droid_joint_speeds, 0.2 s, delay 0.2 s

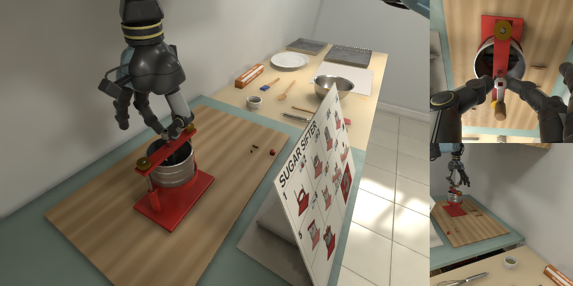R joints 52 77 92 105 -79 90 54, 709 -25 237, 1 -5 -100, 100 -1 1, 17, tips 0 -23 175, 30 94 176, 0 18 178, -30 94 176. Torso joints 562. Camera 432 248 510, 38 -67 -64, -87 -50 1

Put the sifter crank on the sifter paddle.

[0.00, 0.05, -0.07, 0.03, -0.06, -0.07, 0.01, 0.99, 0.000, 0.000, 0.000, 0.000, 0.000, 0.000, 0.000, 0.000, 0.000, 0.000, 0.000, 0.000, 0.003]
